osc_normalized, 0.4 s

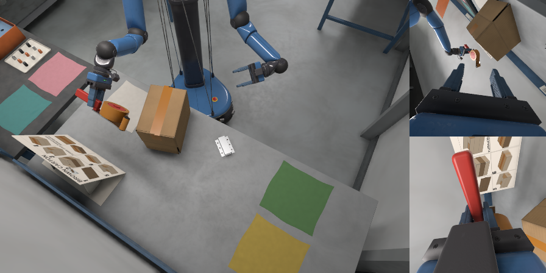R 627 -423 355, 75 -40 -52, -40 34 -85, 26. L 494 209 227, 19 -98 -1, 81 16 -56, 60. Base. Camera 1263 4 1239, -43 1 -90, 12 99 -5

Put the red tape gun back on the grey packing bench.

[-0.018, 0.034, -0.156, 0.299, 0.295, 0.048, 0.99, -0.024, 0.025, -0.044, 0.053, -0.294, -0.013, -0.27, 0.000, 0.000, 0.000]
